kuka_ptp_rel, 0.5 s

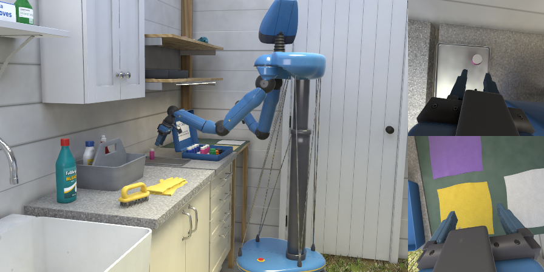R joints 43 10 119 18 -109 -33, 449 -465 112, 44 0 -90, 0 -100 0, 94. L joints 0 37 76 3 -87 -5, 732 204 110, 43 -5 -90, -10 -99 0, 40. Torso joints 696. Base. Camera -253 2765 538, 26 -96 -14, -96 -26 1

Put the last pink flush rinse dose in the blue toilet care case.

L: PTP_REL {A1 -0.28, A2 9.51, A3 -19.05, A4 -0.01, A5 9.41, A6 -0.18}
